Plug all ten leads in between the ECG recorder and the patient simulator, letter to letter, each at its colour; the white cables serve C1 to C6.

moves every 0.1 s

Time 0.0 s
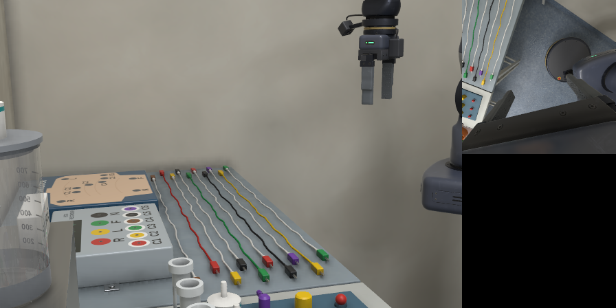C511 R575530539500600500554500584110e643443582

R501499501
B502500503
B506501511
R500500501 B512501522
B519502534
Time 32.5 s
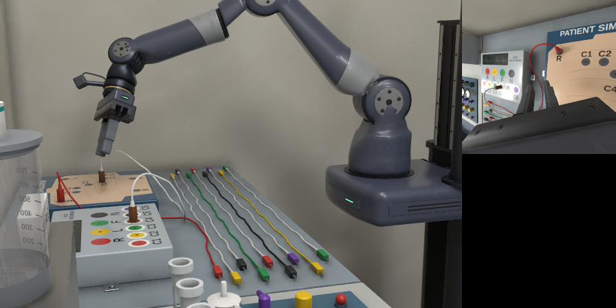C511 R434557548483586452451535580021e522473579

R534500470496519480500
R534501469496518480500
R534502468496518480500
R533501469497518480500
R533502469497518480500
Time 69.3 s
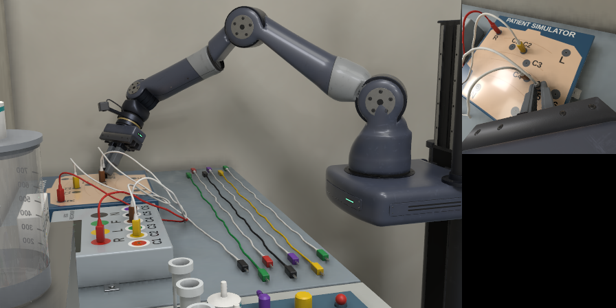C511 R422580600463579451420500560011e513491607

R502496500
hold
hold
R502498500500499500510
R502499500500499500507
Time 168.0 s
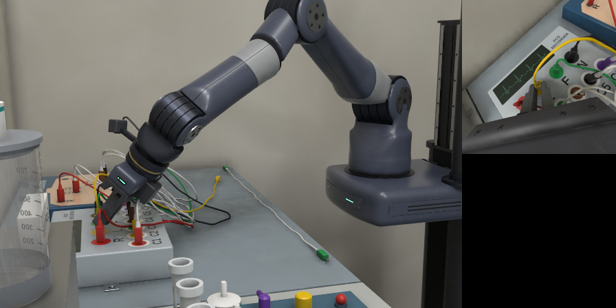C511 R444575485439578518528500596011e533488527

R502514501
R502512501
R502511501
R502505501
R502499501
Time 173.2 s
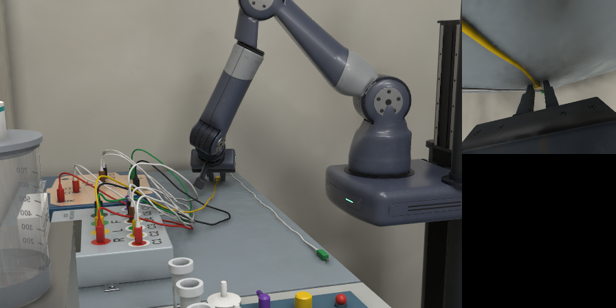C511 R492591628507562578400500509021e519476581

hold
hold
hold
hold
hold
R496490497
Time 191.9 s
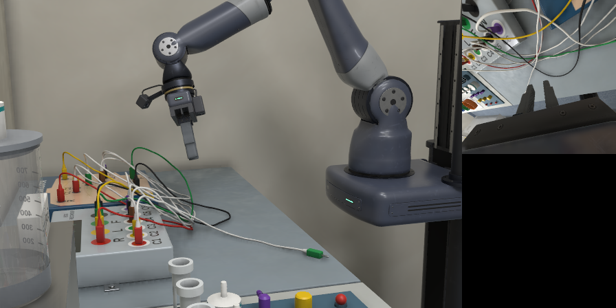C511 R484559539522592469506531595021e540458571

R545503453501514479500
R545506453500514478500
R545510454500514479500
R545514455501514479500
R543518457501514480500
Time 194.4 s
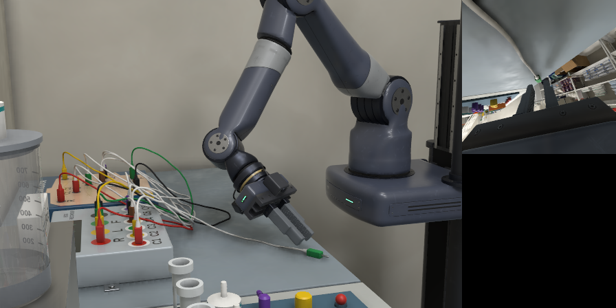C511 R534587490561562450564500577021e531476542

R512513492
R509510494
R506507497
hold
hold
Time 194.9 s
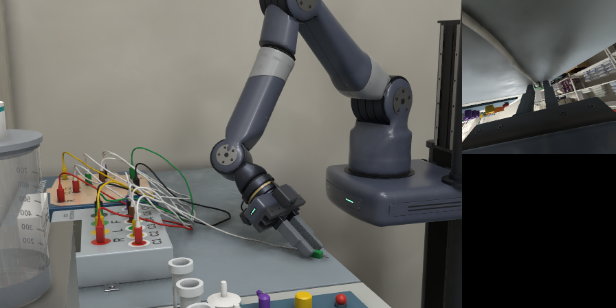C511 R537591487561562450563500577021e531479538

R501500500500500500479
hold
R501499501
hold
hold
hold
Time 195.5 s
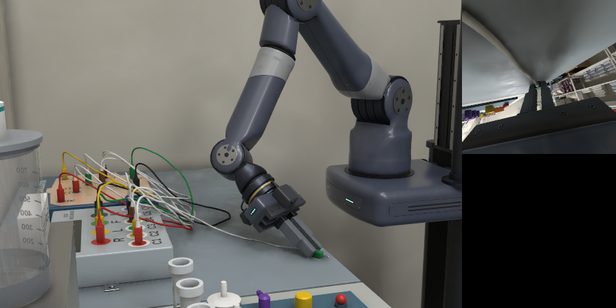C511 R537591487561562450563500577011e531479538

R494488502
R486476504500499502500
R480465506503498508500
R476457506507497513500
R472450506509495519500
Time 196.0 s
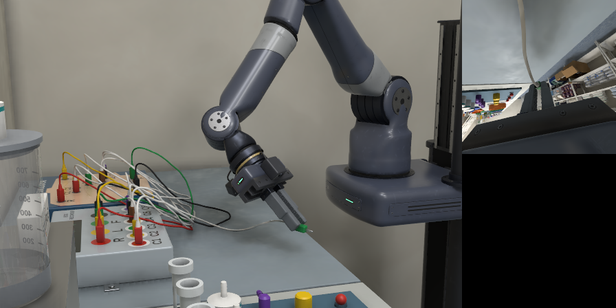C511 R528576489555571455561503579011e538468545

R468449505511493523500
R461451505512493524500
R456455504512493525500
R450462503512493526500
R447470501512493526500
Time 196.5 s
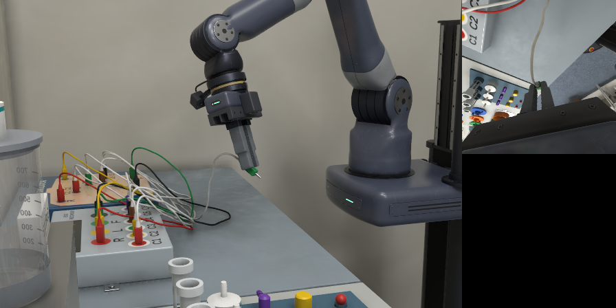C511 R506551491520596479547510588011e552456551

R444479501512494525500
R443485500512494526500
R442491499512493526500
R443496499513493526500
R444502499513493526500
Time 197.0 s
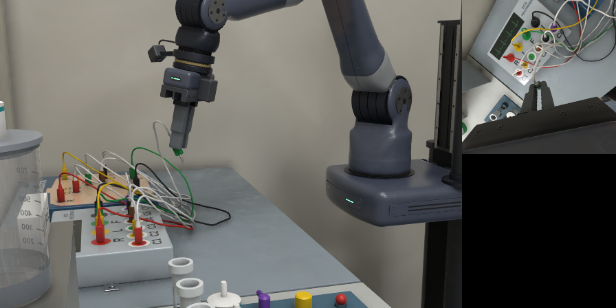C511 R474543490474597501532508594011e549461544

R447509499512493525500
R460527501511494523500
R478542502509494520500
R494547501506495512500
R504543502502498504500
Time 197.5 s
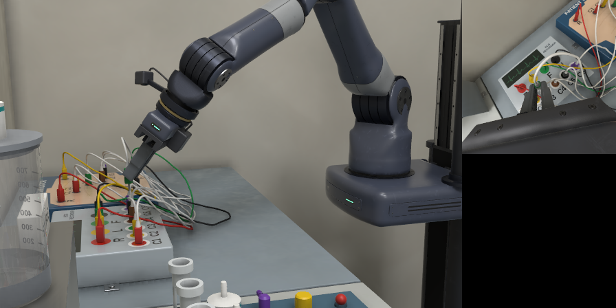C511 R457558489440579512520500598011e544470535

R506535503
R505525503500500500500
R503513502
hold
hold
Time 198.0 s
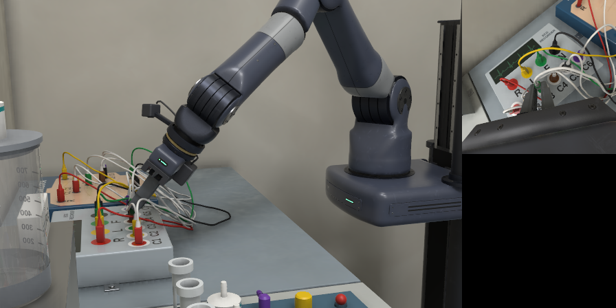C511 R458569490440579512520500598011e542474532

hold
hold
R501503501
R502507502
R501509502
R501510501
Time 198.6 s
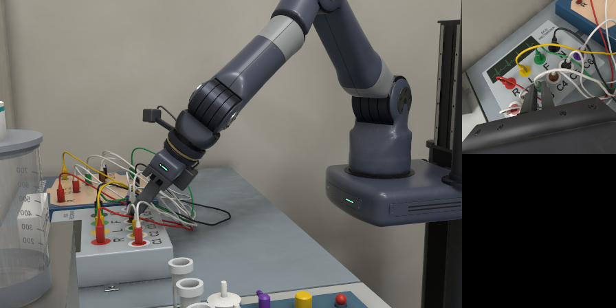C511 R458572490440579512520500598011e541475532

R500512501
R501514501
R501515501
R501516501
hold
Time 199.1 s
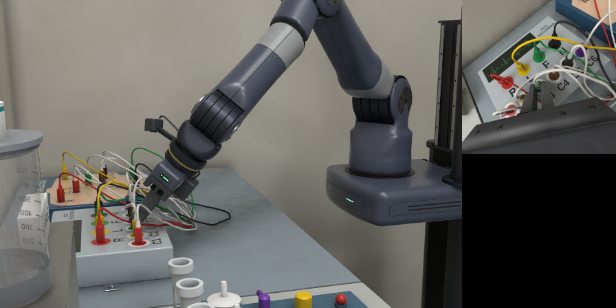C511 R458575490438577513520500598011e540477530

R501510502
R501504502
R501498502
R501497502
hold
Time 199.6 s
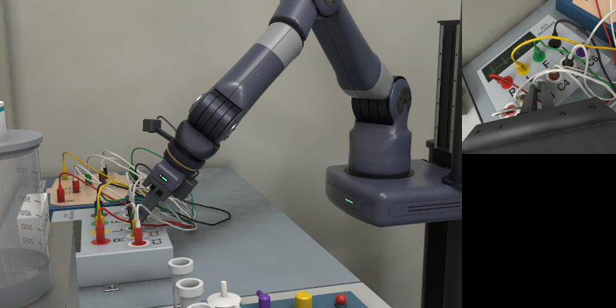C511 R458575490440579512520500598011e540477531

hold
R501498501500500500510
R501499501500500500507
hold
R503497501
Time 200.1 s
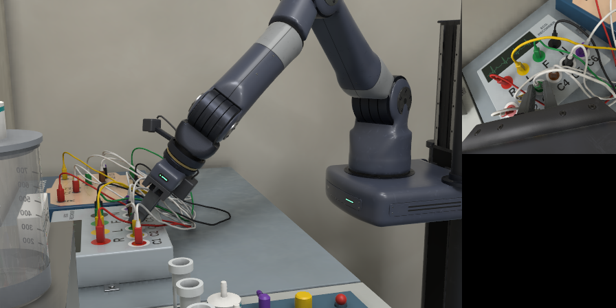C511 R458575490440579512520500598017e540477530

R510487499
R518474497
R527463495
R534457495500500500540
R540454497500500500540
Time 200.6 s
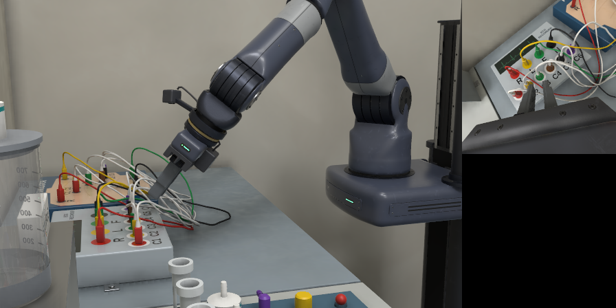C511 R470560488439579512520500598019e550466534

R543455499500500500540
R543463503500500500540
R541471507501500500540
R535478508501501500540
R528485507500501499540
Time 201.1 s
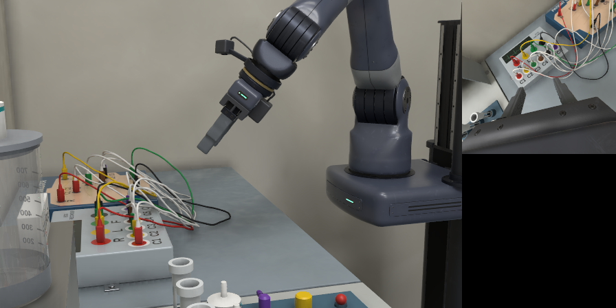C511 R492542489439578513520500598064e566454544

R515493504500500499540
R505497503500500500537
hold
hold
hold
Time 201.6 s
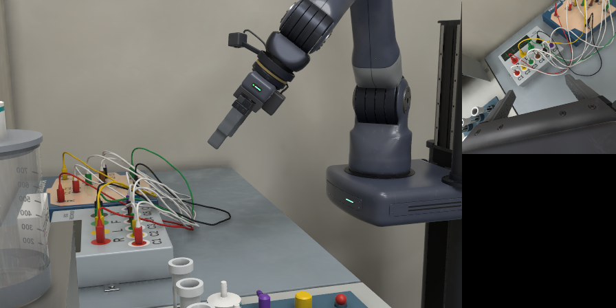C511 R496540490439579513520500598109e569452546

hold
R500500501
hold
hold
hold
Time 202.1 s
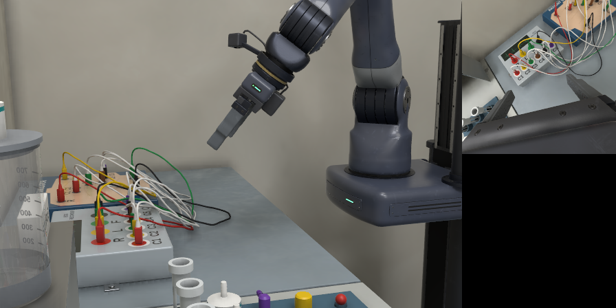C511 R496540490439579513520500598110e569452546

hold
hold
hold
hold
hold
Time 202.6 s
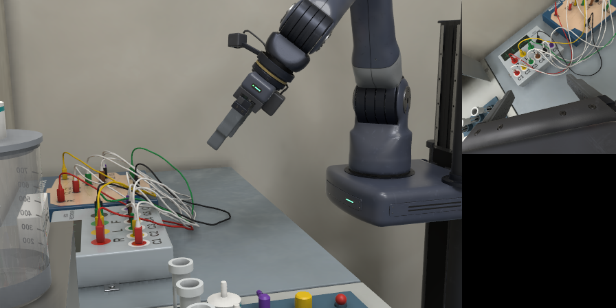C511 R496540490439579513520500598110e569452546

done
